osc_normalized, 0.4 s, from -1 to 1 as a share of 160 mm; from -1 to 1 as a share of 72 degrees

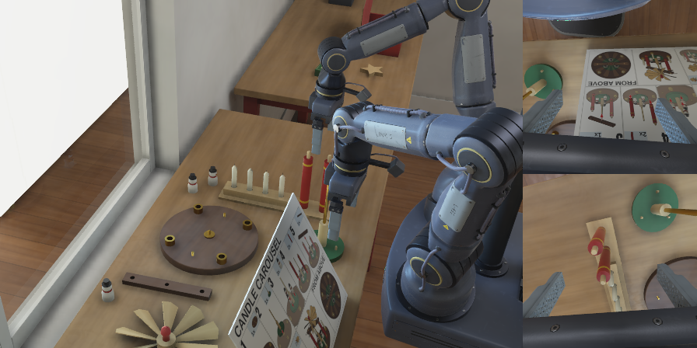R 414 -155 1011, 0 0 -100, 0 100 0, 110. L 266 168 1042, 0 0 -100, 0 100 0, 110. Base. Camera 33 1207 1873, 30 -76 -57, -92 -40 4

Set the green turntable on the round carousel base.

[0.014, -0.017, -0.011, 0.002, 0.001, 0.000, -1.00, 0.015, -0.019, -0.001, 0.002, 0.001, 0.000, -1.00, 0.356, -0.508, 0.058]
